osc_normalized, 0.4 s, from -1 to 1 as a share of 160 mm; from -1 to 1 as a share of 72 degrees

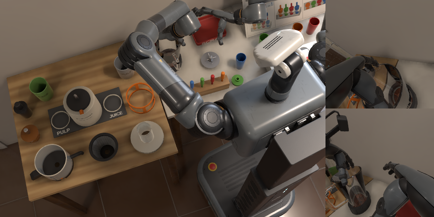R 536 -44 170, -8 77 -64, 97 19 12, 96, tips 17 -36 107, 32 130 106, 6 131 108, -20 131 104. L 562 127 189, 0 -1 -100, -70 -71 0, 96, tips 21 20 119, 30 -113 118, 6 -112 120, -18 -103 117. Base. Camera -264 427 1629, 36 -10 -93, -44 -89 -8

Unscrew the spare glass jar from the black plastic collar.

[0.000, 0.000, 0.000, 0.000, 0.000, 0.000, -1.00, 0.000, 0.000, 0.000, 0.000, 0.000, 0.000, 0.000, 0.000, 0.000, 0.000, 0.000, 0.000, -0.123, 0.024, 0.006, 0.001, -0.004, -0.532, -1.00, 0.000, 0.000, 0.000, 0.000, 0.000, 0.000, 0.000, 0.000, 0.000, 0.000, 0.000, 0.000, 0.000, 0.000, 0.000]
